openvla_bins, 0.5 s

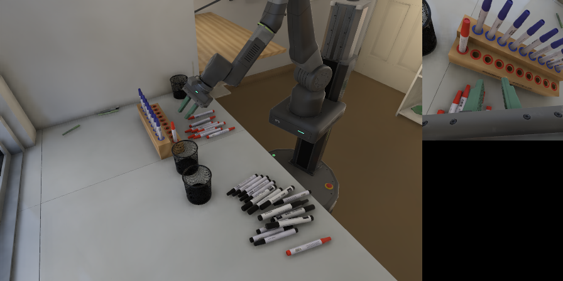R -107 -110 1005, -59 71 39, -68 -69 23, 28. Base. Camera 1503, -4 -76 -65

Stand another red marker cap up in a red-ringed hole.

134 114 149 180 170 139 66 128 128 128
